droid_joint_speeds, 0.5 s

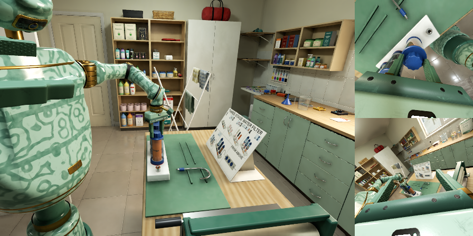R joints 16 61 26 130 -76 68 -18, 358 -246 588, 45 89 -7, 82 -44 -36, 110. L joints 87 87 -104 128 104 -90 -145, 302 385 218, -1 1 -100, -57 -82 -1, 51. Torso joints 467. Base. Camera 578 -452 608, -19 93 -33, 98 21 2

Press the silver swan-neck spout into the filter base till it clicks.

[0.00, 0.00, 0.00, 0.00, 0.00, 0.00, 0.00, 0.00, 0.03, 0.02, 0.04, 0.02, 0.08, -0.08, 0.02, 0.47, 0.000, 0.000, 0.000, 0.000]
